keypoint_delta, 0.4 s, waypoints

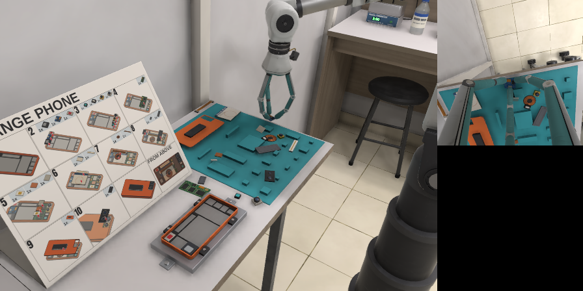R 178 592 1044, 0 100 0, 23 0 -97, 20, tips 0 -16 199, 15 9 199, -14 8 199. Base. Camera 626, 1 56 83, 100 -3 0

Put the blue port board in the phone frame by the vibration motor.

R435477363501500485497500513t500507498i490494497m509495497 B500500500
